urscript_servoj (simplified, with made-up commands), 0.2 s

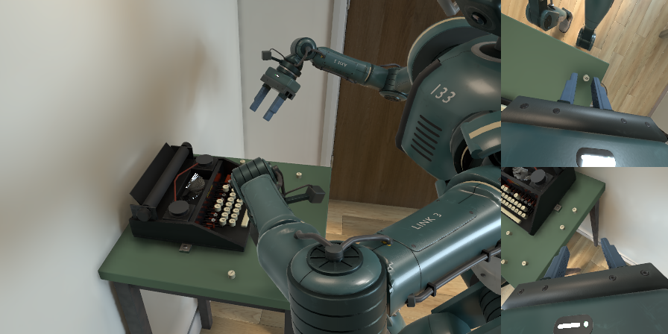R joints 15 53 -1 107 -101 75 -27, 492 -318 902, 49 48 -73, 71 -71 1, 60. L joints 96 50 -109 116 -74 80 -107, 332 180 855, -32 -7 -94, -20 98 -1, 27. Torso joints 337. Base. Camera 282 700 1444, 19 -79 -58, -98 -22 -3
right: servoj([0.2659, 0.9337, -0.0159, 1.8732, -1.7680, 1.3143, -0.4783])
right: rq_move(117)
left: servoj([1.6793, 0.8671, -1.9066, 2.0312, -1.2836, 1.3889, -1.8600])
left: rq_move(193)
set_torso([0.337])
set_base([0.000, 0.000, 0.0000])

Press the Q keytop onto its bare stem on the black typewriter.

right: servoj([0.2659, 0.9341, -0.0159, 1.8740, -1.7684, 1.3142, -0.4778])
left: servoj([1.6727, 0.8737, -1.9159, 2.0410, -1.2950, 1.4051, -1.9033])
set_base([0.000, 0.000, -0.0001])
